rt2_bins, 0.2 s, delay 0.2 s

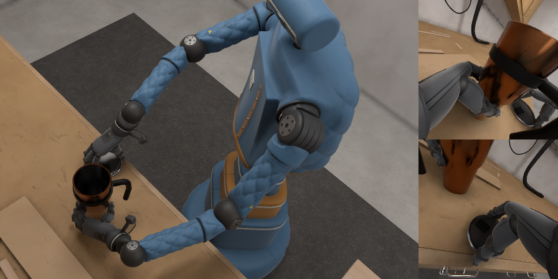R 596 157 14, 0 10 -99, 88 47 5, 96, tips 18 -12 122, 29 104 124, 6 104 124, -17 97 121. L 601 346 72, 12 -91 -40, -99 -13 -1, 75, tips 16 -4 124, 28 -96 125, 6 -96 125, -17 -91 121. Camera 430 963 1314, -12 -58 -81, -99 1 14

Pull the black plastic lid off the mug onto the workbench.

0 128 128 129 128 128 128 0 128 123 127 128 130 127 128 130 128 128 129 128 128 128 128 128 128 128 46 128 135 128 128 124 128 128 124 128 128 127 128
